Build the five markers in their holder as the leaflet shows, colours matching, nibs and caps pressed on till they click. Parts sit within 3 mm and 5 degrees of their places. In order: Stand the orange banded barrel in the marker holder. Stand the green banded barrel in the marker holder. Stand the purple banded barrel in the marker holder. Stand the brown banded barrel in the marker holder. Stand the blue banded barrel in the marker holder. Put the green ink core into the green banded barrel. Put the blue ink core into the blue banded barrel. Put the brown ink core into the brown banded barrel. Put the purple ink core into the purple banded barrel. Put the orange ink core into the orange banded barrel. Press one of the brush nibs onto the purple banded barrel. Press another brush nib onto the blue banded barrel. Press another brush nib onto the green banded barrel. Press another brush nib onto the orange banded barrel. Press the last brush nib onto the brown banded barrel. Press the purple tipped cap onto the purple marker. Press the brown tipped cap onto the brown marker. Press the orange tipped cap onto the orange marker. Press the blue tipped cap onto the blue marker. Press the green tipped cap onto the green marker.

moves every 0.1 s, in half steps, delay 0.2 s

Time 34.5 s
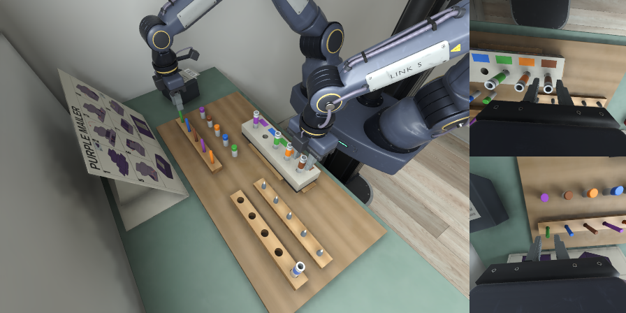C553 R449626396500600500555500417026e512538434 L542628338500600500555500416034e606524332

L499446491
L495434474
L492442447
L487464417
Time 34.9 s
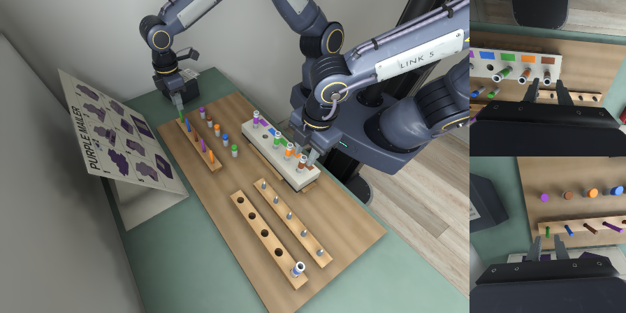C553 R450626396500600500555500417026e512538434 L542620337500600500555500416034e609523333

L485490401
L483506395
L483514395
L482516397
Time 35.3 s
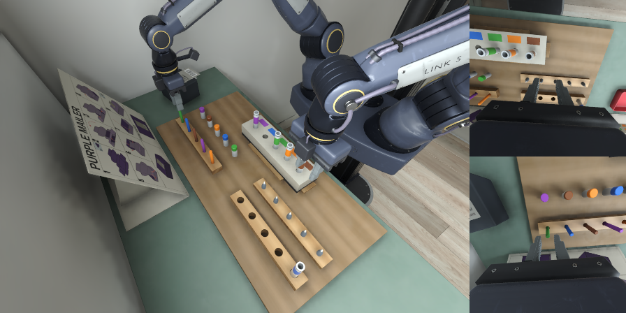C553 R449626396500600500555500417026e512539434 L538614319500600500555500416034e611524329

L484518398
L484518398
L483518395
L481516399
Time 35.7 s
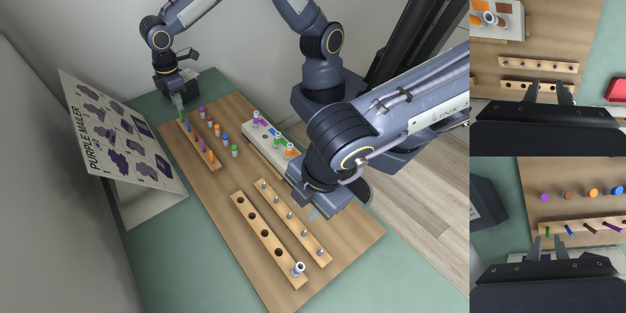C553 R449626396500600500555500417026e512538434 L534618297501600500555500416034e604530322

L485516411
L490512431
L494506456
L498502480
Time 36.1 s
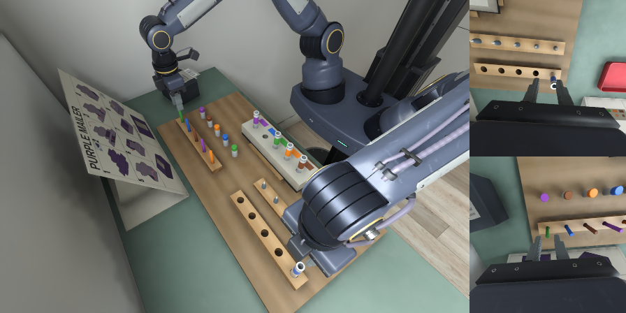C553 R449626396500600500555500417026e512538434 L530621277501600500555500416034e597539314

hold
hold
hold
hold
L501508503
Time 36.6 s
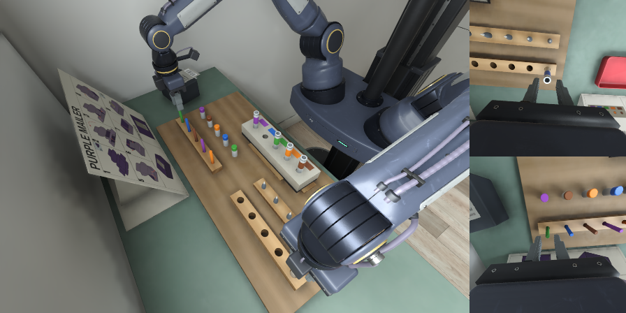C553 R450626396500600500555500417026e512538434 L530622273500600500555500416034e595542311

L503520503
L504532502
L502538501
L502530501
L502516501
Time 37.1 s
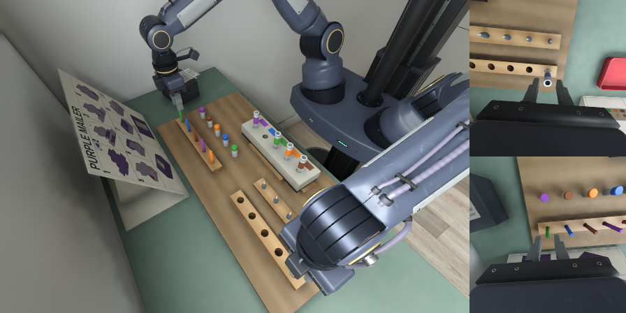C553 R450626396500600500555500417026e512538434 L530626273500600500555500416034e594543311

L502506501
L502502501
hold
L502498501500500500475
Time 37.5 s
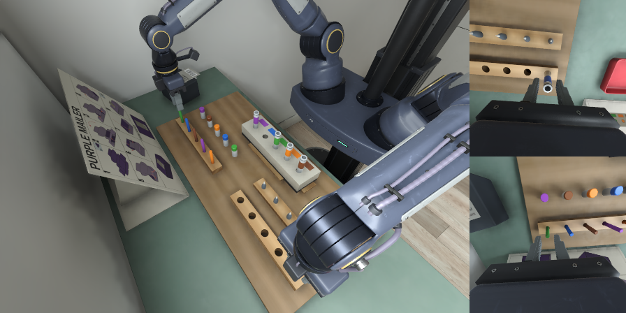C553 R450626396500600500555500417026e512538434 L530631273500600500555500416034e593544310

L502498501
hold
hold
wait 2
L502494501
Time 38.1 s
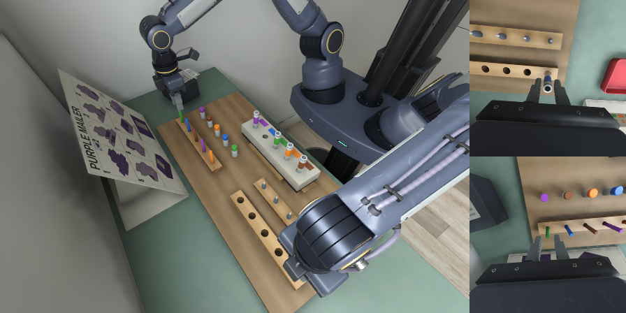C553 R450626396500600500555500417026e512538434 L530631273500600500555500416019e593544310

L502474501
L502450501499502502500
L501430507499504502504
L499420517500504500500
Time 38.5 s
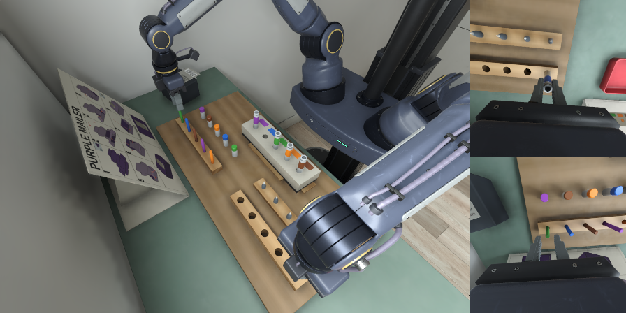C553 R449626396500600500555500417026e512538434 L530629273500600500555500416016e594543310

L496430550
L494450582500502500500
L491464605500504500500
L492472609
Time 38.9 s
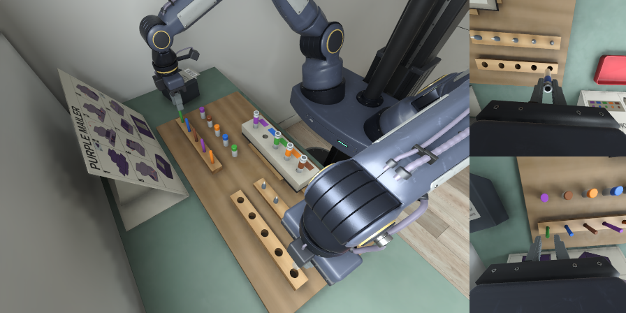C553 R450626396500600500555500417026e512538434 L529614277500600500553500415016e597538314

L491476611503504499500
L493476612
L493476612500504500500
L492476614
